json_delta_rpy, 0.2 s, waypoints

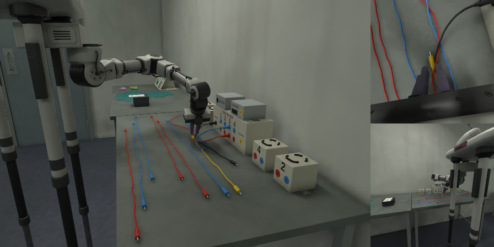R 674 -14 868, 2 43 -90, 100 -5 0, 16. Base. Camera 349 -1072 1239, 25 93 -29, 97 -26 -1

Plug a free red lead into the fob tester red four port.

{"arm": {"position": {"x": -0.5, "y": -15.5, "z": -0.1}, "rotation": {"roll": -0.1, "pitch": 0.0, "yaw": -1.2}}}
